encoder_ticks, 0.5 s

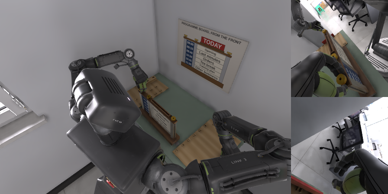R joints 102 45 -129 105 -82 104 -22, 334 -329 140, -38 5 -92, -32 -95 8, 13, tips 15 33 124, 24 61 125, 6 60 125, -10 40 66, -21 39 60. L joints 98 63 -100 94 131 -80 -79, 417 264 250, -3 -1 -100, 27 96 -2, 27, tips 15 -26 124, 24 -69 125, 6 -68 125, -10 -43 56, -22 -42 51. Torso joints 428. Base. Camera -59 -276 939, 47 50 -73, 63 -77 -12
3207,2561,578,3243,1113,3233,1792,13,15,33,124,24,61,125,6,60,125,-10,40,66,-21,39,60,3165,2762,915,3113,3541,1134,1149,27,15,-26,124,24,-69,125,6,-68,125,-10,-43,56,-22,-42,51,428,0,0,2048

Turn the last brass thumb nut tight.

3207,2561,578,3243,1113,3233,1792,13,15,33,124,24,61,125,6,61,126,-10,40,66,-21,39,60,3201,2894,910,3295,3381,1360,1583,28,15,-26,124,23,-69,125,7,-68,125,-10,-39,63,-21,-38,57,428,0,0,2048
